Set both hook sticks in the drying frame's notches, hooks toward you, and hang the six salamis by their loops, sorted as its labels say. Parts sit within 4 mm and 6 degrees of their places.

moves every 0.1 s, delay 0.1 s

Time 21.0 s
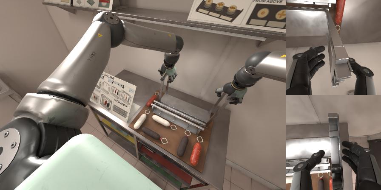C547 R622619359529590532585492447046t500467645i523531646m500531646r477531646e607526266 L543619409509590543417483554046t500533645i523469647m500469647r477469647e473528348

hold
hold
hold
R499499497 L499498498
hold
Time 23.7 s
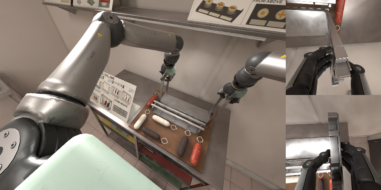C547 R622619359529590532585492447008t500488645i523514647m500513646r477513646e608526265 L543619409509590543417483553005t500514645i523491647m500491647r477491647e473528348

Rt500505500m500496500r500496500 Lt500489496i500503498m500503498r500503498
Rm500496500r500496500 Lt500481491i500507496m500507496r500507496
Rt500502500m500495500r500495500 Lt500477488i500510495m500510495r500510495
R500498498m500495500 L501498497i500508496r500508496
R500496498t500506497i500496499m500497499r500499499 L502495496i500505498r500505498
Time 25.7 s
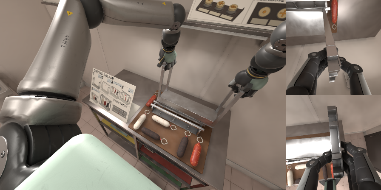C547 R611592342531591529580492440000t500497644i523519648m500509647r477500643e608507249 L535592399512590542422482561000t500507643i523503643m500494646r477486649e458512341

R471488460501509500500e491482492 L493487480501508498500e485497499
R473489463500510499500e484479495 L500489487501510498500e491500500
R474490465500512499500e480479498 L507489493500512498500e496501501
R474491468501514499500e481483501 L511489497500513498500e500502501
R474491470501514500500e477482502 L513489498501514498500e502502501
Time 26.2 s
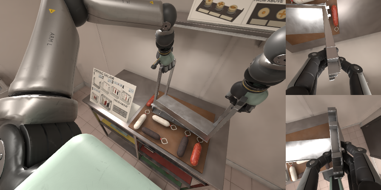C547 R598591322536591523568492427000t500497644i523519649m500509647r477500643e605498245 L534591393519590539435483574000t500507643i523503642m500494646r477485650e450511342

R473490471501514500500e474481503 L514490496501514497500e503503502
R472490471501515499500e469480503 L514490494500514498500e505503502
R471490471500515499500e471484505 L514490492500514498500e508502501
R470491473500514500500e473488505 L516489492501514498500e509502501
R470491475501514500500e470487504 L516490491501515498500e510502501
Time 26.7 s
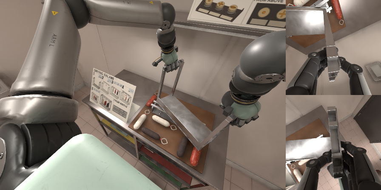C547 R584591308541591512545492411000t500497644i523519649m500509647r477500643e592489244 L542591392530590532457483589000t500507643i523503643m500494646r477486650e451512342

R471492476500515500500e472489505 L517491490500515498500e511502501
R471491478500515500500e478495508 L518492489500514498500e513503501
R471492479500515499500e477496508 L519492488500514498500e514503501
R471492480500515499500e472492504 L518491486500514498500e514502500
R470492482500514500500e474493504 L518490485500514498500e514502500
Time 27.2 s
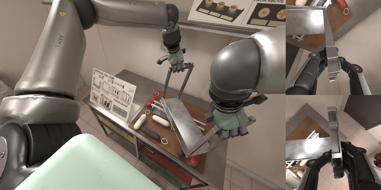C547 R569591296543590501519492402000t500497644i523519649m500509647r477500643e580485247 L552591390538590522483483597000t500507643i523503642m500494646r477486650e456513343

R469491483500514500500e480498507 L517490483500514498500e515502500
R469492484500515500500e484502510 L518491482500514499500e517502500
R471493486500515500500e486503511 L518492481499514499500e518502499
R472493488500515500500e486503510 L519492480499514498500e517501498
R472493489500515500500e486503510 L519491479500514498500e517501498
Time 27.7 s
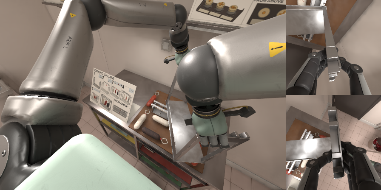C547 R554591288541590489492492401000t500497644i523519649m500509647r477500643e571484251 L563590383543589511510483598000t500507643i523503642m500494646r477486650e463514343

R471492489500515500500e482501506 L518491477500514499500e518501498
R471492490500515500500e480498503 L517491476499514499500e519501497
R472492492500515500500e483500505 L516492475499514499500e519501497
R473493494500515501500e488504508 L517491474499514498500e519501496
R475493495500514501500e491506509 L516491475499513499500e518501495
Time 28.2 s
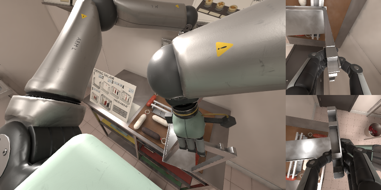C547 R541590284537590479467492406000t500497644i523519649m500509647r477500643e562485255 L573590374545589500534483593000t500507643i523503643m500494646r477486650e471514341

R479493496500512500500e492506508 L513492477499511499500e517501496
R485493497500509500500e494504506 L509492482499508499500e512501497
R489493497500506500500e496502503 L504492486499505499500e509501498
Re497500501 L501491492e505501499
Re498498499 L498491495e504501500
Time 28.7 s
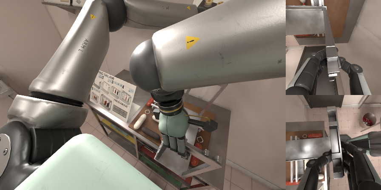C547 R530590283532590472447492415000t500497644i523519649m500509647r477500643e560488259 L581590363544589490553483583000t500507643i523503643m500494646r477485650e477513339

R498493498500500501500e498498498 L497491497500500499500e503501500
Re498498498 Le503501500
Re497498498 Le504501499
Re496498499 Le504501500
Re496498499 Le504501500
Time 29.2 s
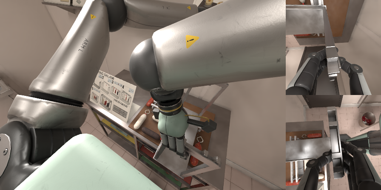C547 R530590283531591471447492416000t500497644i523519649m500509647r477500643e560488259 L582590363545589490554482582000t500507643i523503643m500494646r477485650e477513339

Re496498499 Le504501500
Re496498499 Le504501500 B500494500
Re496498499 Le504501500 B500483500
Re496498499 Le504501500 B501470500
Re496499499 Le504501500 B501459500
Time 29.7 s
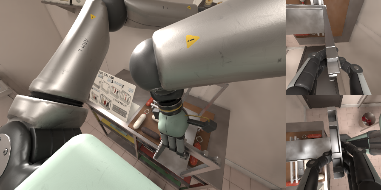C547 R531590283531590471447492416000t500497644i523519649m500509647r477500643e562488257 L582590363545589490554482582000t500507643i523503642m500494646r477485650e480513338

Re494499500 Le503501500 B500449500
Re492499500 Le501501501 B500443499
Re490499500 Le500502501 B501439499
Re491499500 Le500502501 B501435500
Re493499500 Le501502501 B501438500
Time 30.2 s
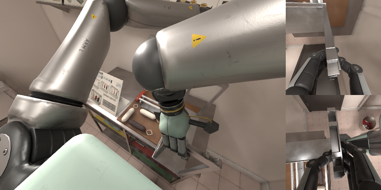C547 R531590283531591471447491416000t500497644i523519649m500509647r477500643e561488259 L582590362544589490554482582000t500506643i523504642m500494646r477485650e478513339

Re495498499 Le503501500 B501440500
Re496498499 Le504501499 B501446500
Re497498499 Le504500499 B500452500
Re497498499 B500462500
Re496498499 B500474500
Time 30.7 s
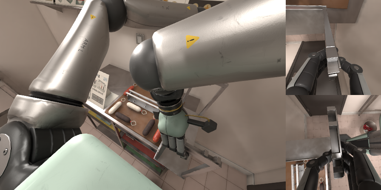C547 R530590283531591471447492416000t500497644i523519649m500509647r477500643e559488259 L581590363545589490554482582000t500506643i523503643m500494646r477486650e476513340

Re495499499 B500487500
Re495499499
Re496499498
Re498499498
Re498499498
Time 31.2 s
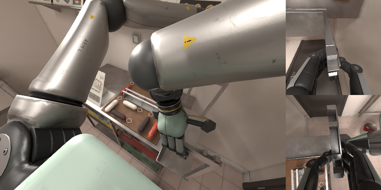C547 R530591283531591471447492416000t500497644i523518648m500509647r477501644e559488259 L581590363545589489554482582000t500507643i523502643m500494646r477486649e476514340

Re497499498
Re496499499
Re495499499
Re494499499
Re494499499
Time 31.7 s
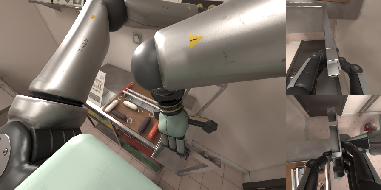C547 R530590283531591471447492416000t500497644i523519649m500509647r477500643e561488259 L582590363545589490554482582000t500506643i523504642m500494646r477485650e477513339

Re495498499
R497492498 L496492497500500500500
L497492497
R498495498 L498493496
R498499498500500500500 L498496497
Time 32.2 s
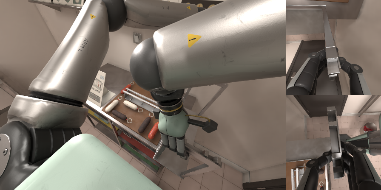C547 R530590283531591471447492416000t500497644i523519649m500509647r477500643e561488259 L582590363545589490554482582000t500506643i523503642m500494646r477485650e477513339

R498504499 L498502498
R497509501 L497509499
R495514503500501500500 L496513500500500500500
R494516504 L495516500500501500500
R494517504 L496516500
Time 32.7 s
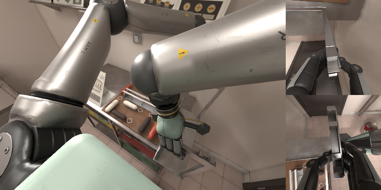C547 R529597284530591471446491416000t500497644i523519649m500509647r477501643e560492264 L581596364544589490555482582000t500506643i523503643m500494646r477486649e477517341

R494517503500500500500 L495517500
R495517503e499523519 L496516499499501499500
R495516502500501500500e503527521 L496515498
R497513502e500522516 L498513497
R498511501e496514510 L498510497
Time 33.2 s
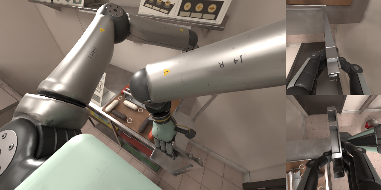C547 R527610287530591470444491417000t500497644i523519649m500509647r477500643e560504273 L580610366545589489556482581000t500506643i523503642m500494646r477486650e478524344

R498507499e497510507 L497506496
R498505498e499510506 L497503495
R498503498e499509505 L497502495
R498503498e497506504 L497502495
R497503499e496506504 L495505497
